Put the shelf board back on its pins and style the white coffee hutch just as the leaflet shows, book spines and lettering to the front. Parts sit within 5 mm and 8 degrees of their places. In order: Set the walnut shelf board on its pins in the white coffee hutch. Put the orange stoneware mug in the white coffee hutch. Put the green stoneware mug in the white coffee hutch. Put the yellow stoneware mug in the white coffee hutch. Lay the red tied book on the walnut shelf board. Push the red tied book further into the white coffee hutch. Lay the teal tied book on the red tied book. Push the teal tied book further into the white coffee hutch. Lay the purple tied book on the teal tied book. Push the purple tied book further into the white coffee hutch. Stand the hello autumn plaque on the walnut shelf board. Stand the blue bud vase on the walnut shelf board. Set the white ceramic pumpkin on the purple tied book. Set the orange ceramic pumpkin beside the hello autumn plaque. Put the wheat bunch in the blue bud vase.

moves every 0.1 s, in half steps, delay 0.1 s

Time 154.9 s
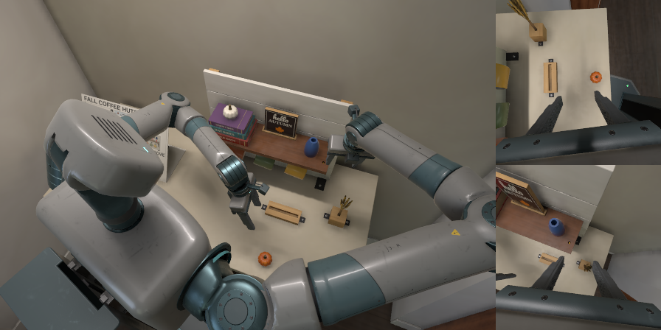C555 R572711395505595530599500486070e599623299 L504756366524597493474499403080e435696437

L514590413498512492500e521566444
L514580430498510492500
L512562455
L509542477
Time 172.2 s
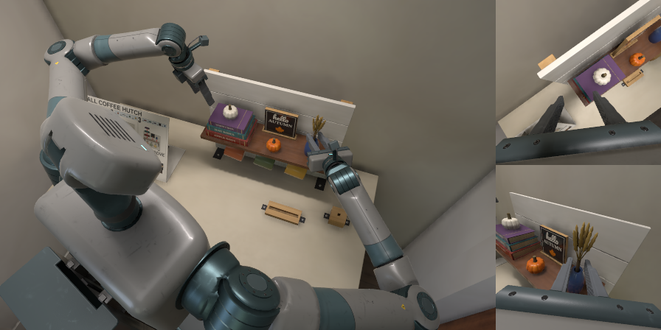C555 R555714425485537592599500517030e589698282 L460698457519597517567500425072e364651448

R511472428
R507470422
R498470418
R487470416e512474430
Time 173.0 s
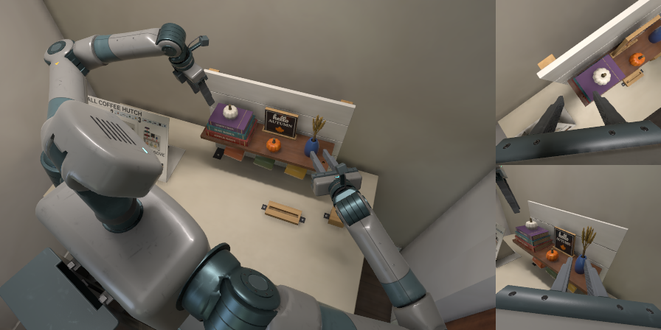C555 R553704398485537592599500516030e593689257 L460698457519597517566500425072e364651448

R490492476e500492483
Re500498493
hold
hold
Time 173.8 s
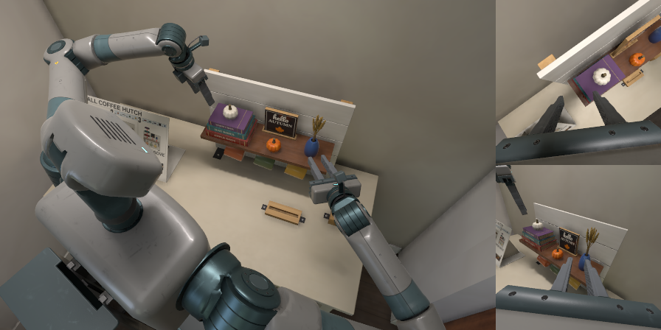C555 R551702393485537592599500517030e593687252 L460698457519597517567500425072e364650448

hold
hold
hold
hold
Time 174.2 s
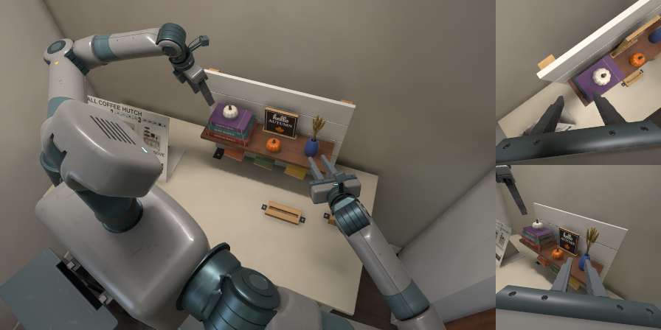C555 R551702393485537592599500517030e593687252 L460698457519597517567500425072e364651449

done
